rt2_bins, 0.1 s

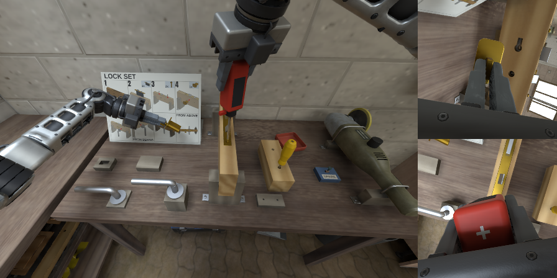R 450 -34 1197, 33 16 -93, 44 -90 0, 42. L 575 191 987, 14 -86 -48, -6 -50 87, 7. Base. Head 2 44. Camera 122 3 1343, 72 2 -69, 3 -100 0

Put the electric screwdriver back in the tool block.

0 128 128 128 128 128 128 180 128 128 128 128 128 128 255 128 128 128 128 128
